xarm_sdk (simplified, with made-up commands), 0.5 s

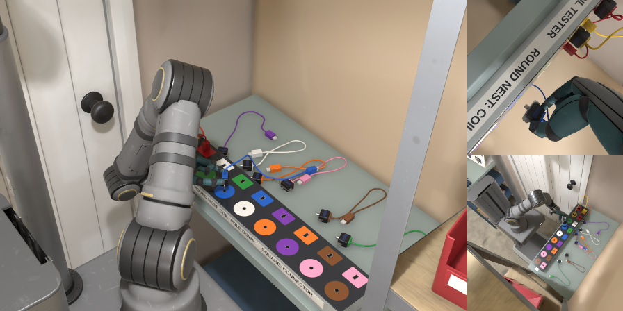R 349 216 940, 66 -73 -18, 74 67 -4, 12, tips 13 23 104, 12 56 106, 5 38 53. Base. Camera -248 -572 1838, 48 60 -65, 79 -62 1
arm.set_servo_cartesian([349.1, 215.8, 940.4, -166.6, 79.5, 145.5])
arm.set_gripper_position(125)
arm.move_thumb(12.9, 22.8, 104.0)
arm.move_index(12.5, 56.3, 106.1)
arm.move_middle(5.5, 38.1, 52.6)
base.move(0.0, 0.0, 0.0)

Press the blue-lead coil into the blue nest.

arm.set_servo_cartesian([348.5, 215.2, 925.6, -169.8, 79.1, 141.9])
arm.set_gripper_position(0)
arm.move_thumb(13.0, 31.6, 101.6)
arm.move_index(14.3, 43.8, 102.6)
arm.move_middle(5.5, 38.2, 52.7)
base.move(0.0, 0.1, 0.0)
